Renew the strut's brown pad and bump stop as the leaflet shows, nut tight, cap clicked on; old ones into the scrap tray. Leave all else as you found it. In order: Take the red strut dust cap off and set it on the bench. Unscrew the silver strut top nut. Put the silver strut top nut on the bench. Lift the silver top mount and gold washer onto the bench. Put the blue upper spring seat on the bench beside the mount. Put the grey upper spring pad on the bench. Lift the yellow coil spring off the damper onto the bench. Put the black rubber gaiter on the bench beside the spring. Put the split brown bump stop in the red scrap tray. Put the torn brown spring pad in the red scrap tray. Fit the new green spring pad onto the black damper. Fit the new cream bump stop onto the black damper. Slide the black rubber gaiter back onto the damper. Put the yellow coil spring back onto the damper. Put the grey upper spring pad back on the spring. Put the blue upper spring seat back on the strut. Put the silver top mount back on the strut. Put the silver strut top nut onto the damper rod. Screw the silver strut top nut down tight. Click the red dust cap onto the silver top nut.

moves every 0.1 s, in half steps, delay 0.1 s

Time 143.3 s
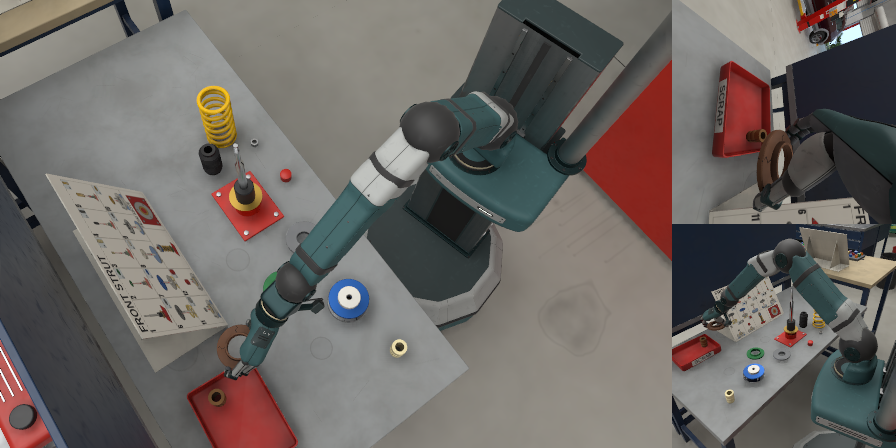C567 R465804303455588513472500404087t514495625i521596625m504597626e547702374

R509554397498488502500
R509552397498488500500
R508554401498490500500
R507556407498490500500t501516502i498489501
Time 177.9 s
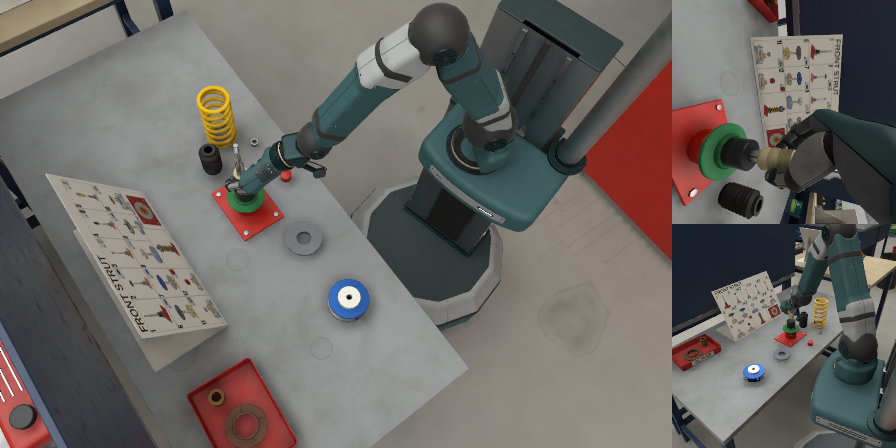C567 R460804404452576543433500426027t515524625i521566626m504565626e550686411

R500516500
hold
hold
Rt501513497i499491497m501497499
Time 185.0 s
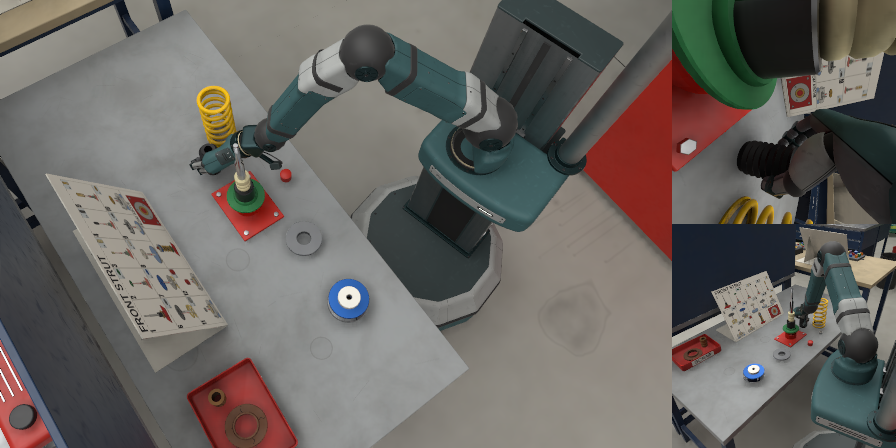C567 R436829431462577551420500440047t515513625i521576626m504574626e524711421

Rt500501500i500499500m500498500
Rt500507499i500497499m500497499
Rt501512499i500495499m500496499
Rt501514498i500492498m500495498
Rt501512499m500496499
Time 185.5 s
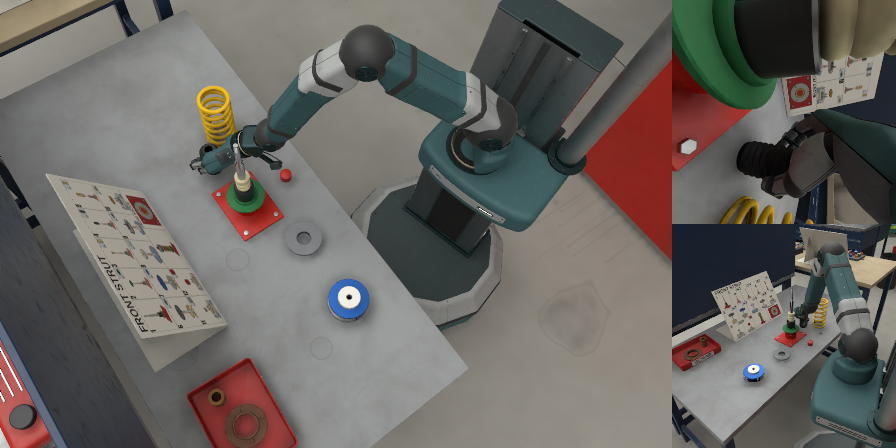C567 R436829431462577551420500440044t515514624i521573625m504573625e524711421

Rt500512498i500491498m500494499
Rt500512499
hold
R500496500
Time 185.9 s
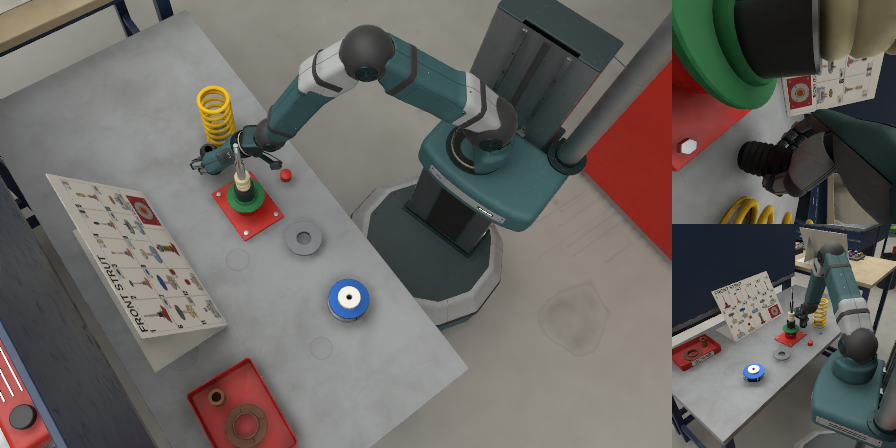C567 R436829431462577551420500440039t515516624i521571625m504571625e524711421

R500484500
R500464500
R500434498
R500408498
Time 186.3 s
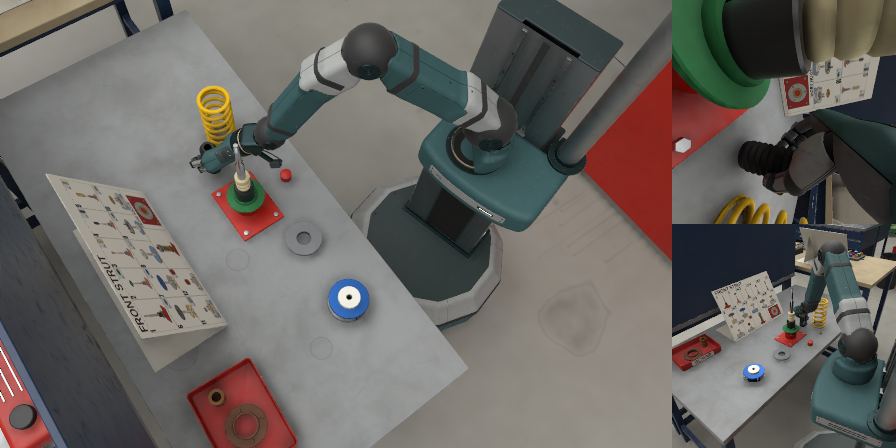C567 R436825431462577551420500440038t515517624i521570625m504570625e525708421

R501392494
R500388490500498500500
R499388484500496500500
R500390478500496500500
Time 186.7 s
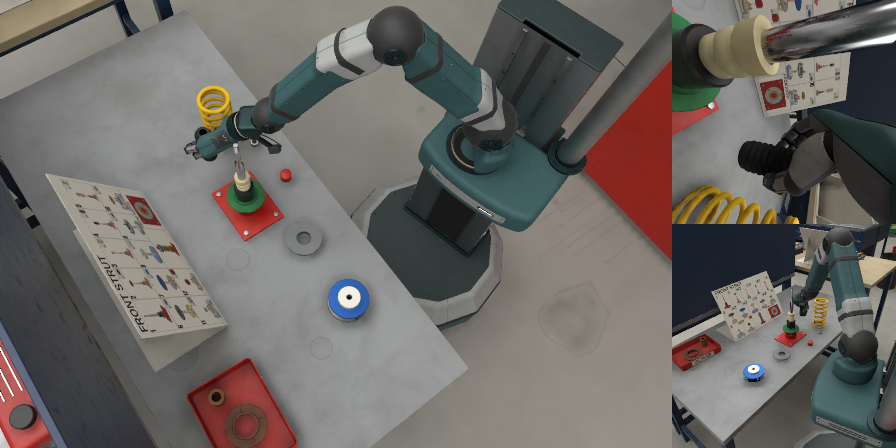C567 R436805429461577551420500439037t515518624i521570625m504570625e536696419

R502392469500494500500
R505394464500494500500
R513396459500492500500
R520398457500492500500
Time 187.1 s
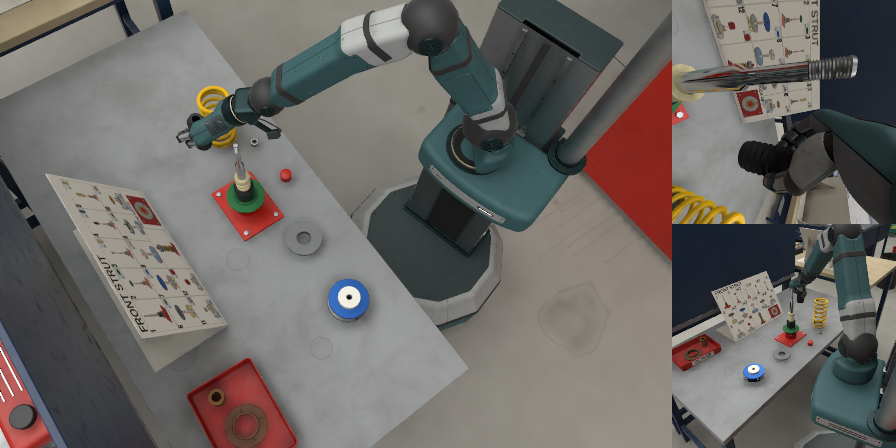C567 R436782423459576550423500436037t515518624i521570625m504570625e549686417

R531400459500492498500
R539402460500492498500
R547406460500492500500
R552410462500492500500
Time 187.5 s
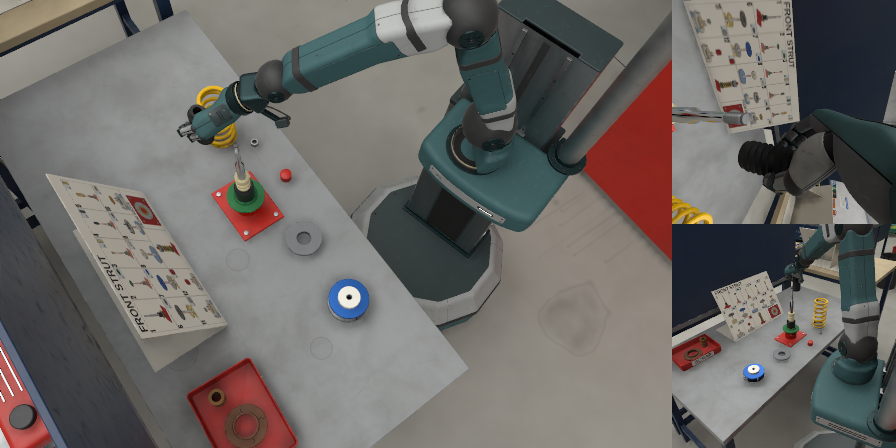C567 R442762415456577547427500432037t515518624i521570625m504570625e563679415

R556416463500492500500
R559424466500492500500
R554452471500494498500
R542486476500496498500
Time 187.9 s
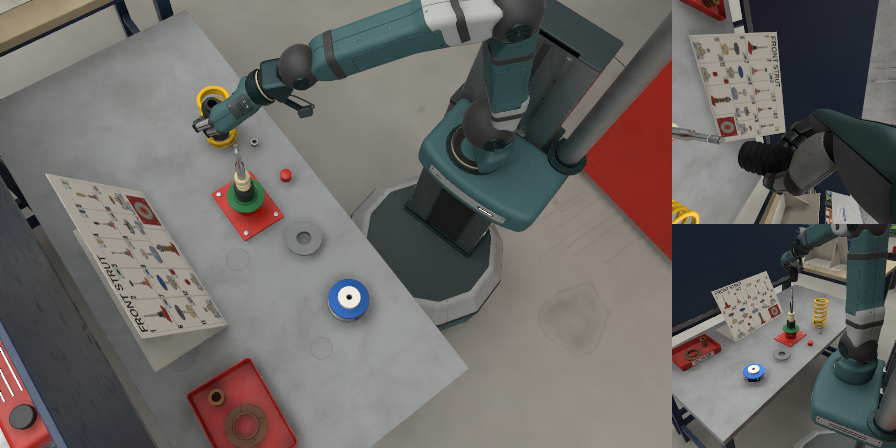C567 R453744407453576545431500428037t515518624i521570625m504570625e580675415

R525534483500496498500
R515570491
R507592495
R504594497
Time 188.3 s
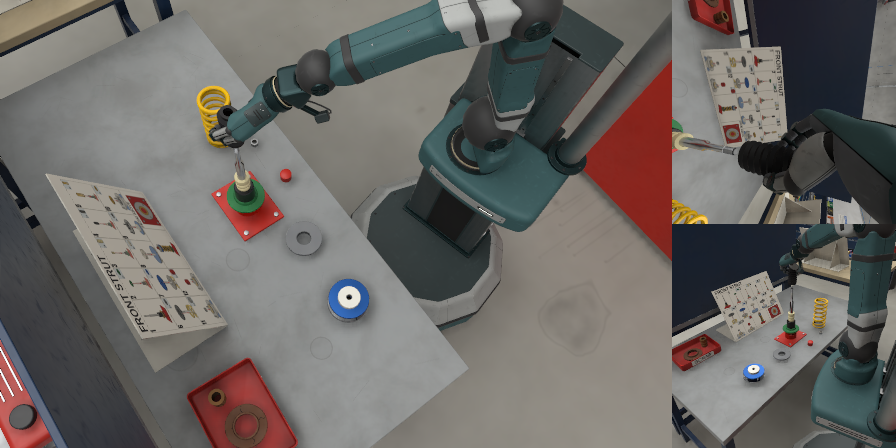C567 R460748404452577543433500426037t515518624i521570625m504570625e584674415

R502580498
R500560500
R500544500
R500534500
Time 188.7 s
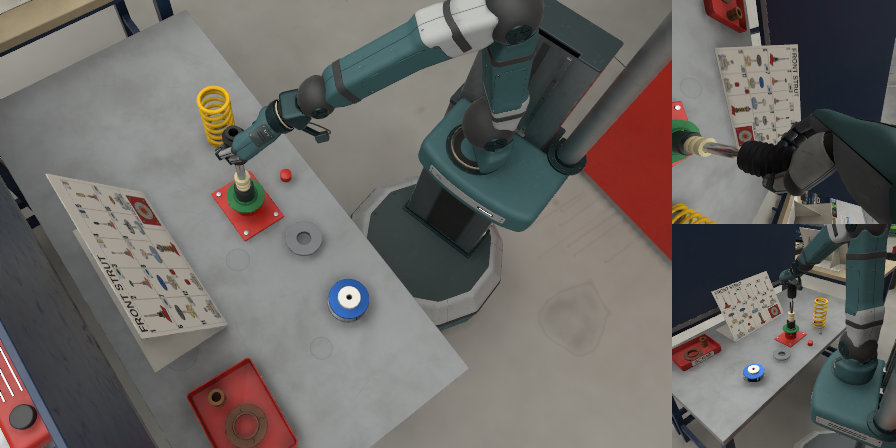C567 R460765403453577543433500426039t515517625i521570625m504570625e576675414

R500520498
hold
hold
hold
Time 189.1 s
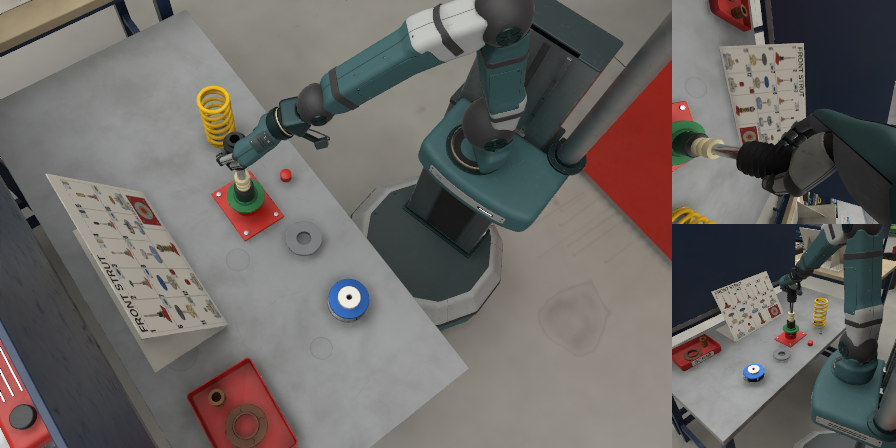C567 R460770403453577543433500426041t515515625i521571625m504571625e574676414

hold
hold
hold
R502512500t502514498i499493499m501496499
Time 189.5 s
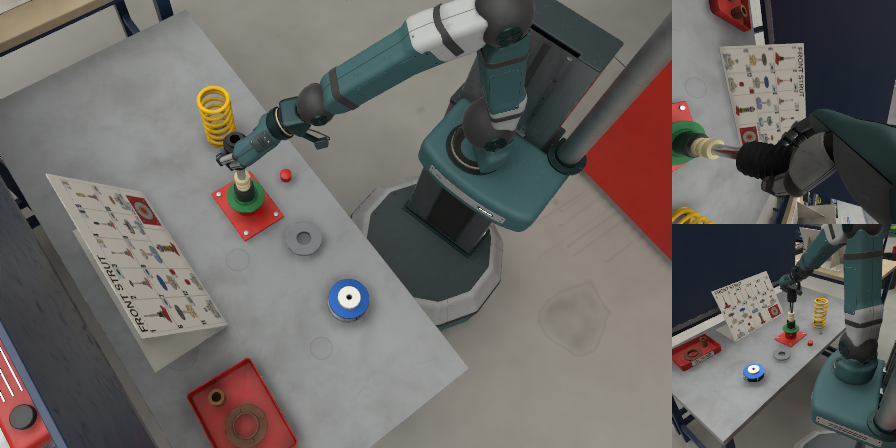C567 R460770403453577543433500426043t515513625i522572625m504572625e574676414

R502524498
R500536498500500500500
R500544500
R500560500
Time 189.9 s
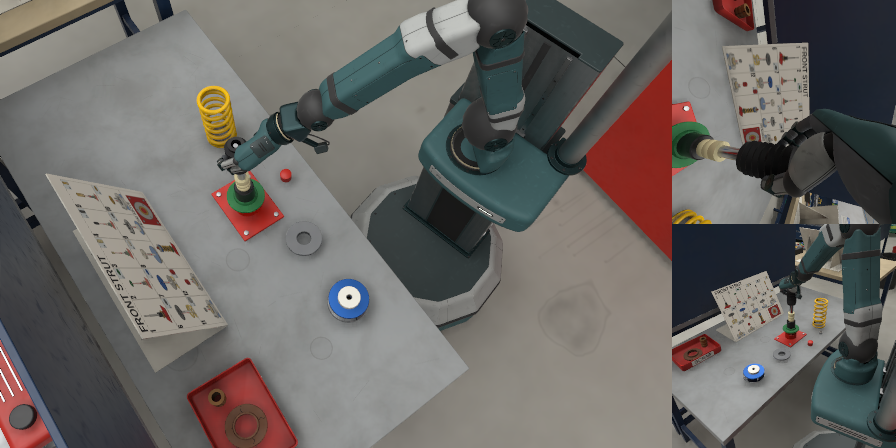C567 R460775403452577543433500426044t516514625i521573625m504572626e571677413

R500570500
R500568500
R502558500
R502554500
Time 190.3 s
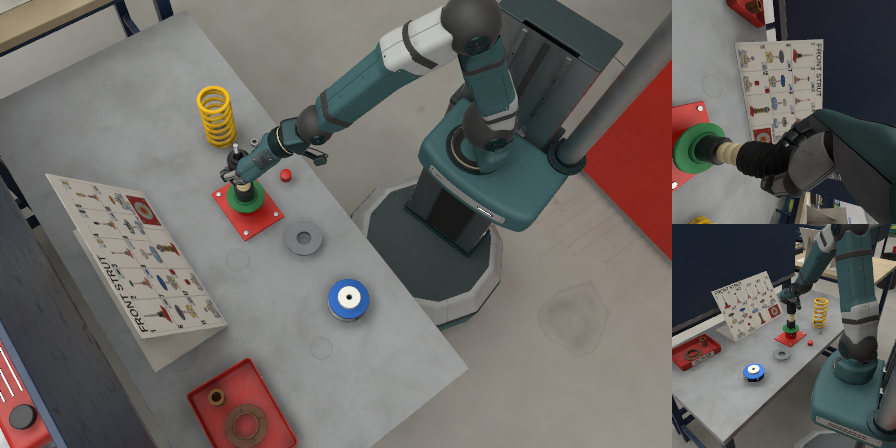C567 R460788403453577543433500426044t516514625i521573625m504572626e562680412

R500556498
R500548498
R500534500
R502516500
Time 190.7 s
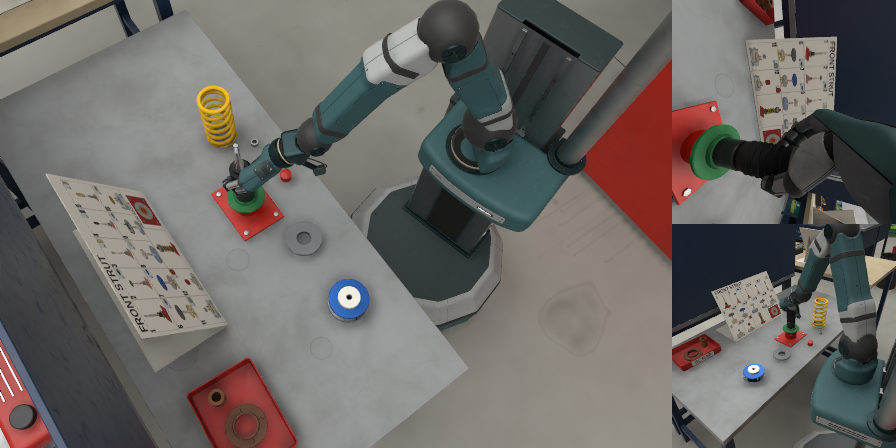C567 R460799403452577543433500426044t516514625i521573625m504573626e554684411

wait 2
Rt500507499i500496499m500497499
Rt501500500i501500500m500499500
Rt500498500i500502500m500502500
Rt500496500i500504500m500504500
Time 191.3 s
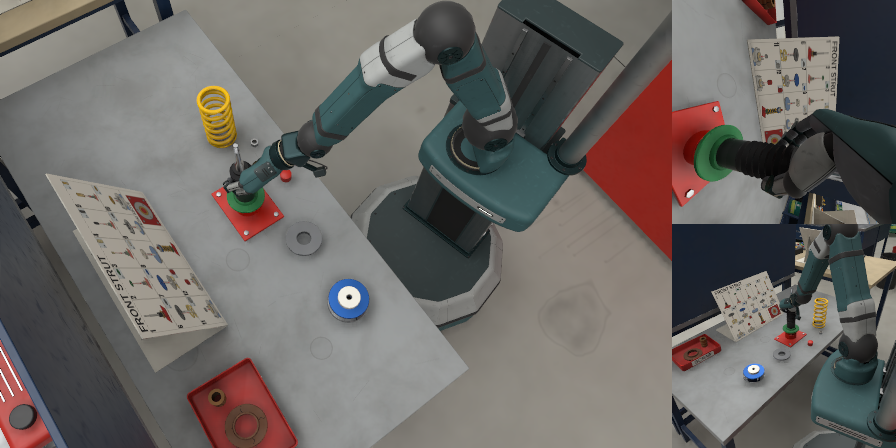C567 R460800403452577543433500426046t515513624i522574625m504573626e552685411

Rt500491500i499513500m500514500
Rt500490500i500514500m500516499
Rt500496500i500510500m500511499
Rm500503500
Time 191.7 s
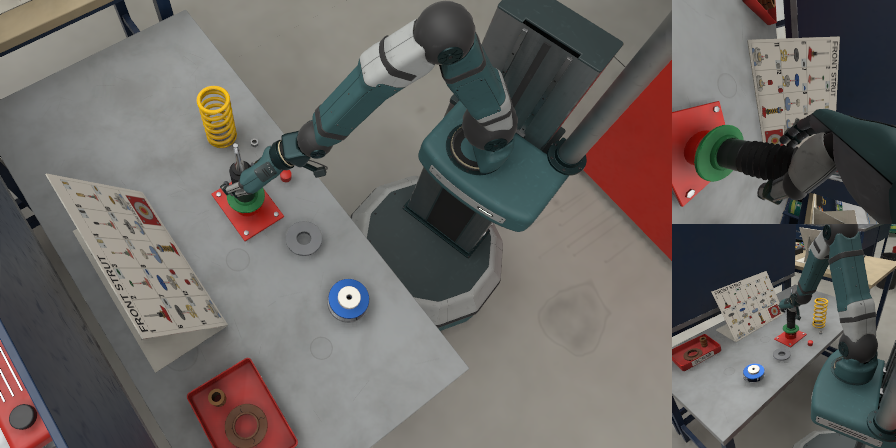C567 R460800403452577543433500426068t515504625i521587626m504587625e552685411

R505496495500498500500
R515492485500496500500m500499500
R533482471500494500500
R549472460500490500500
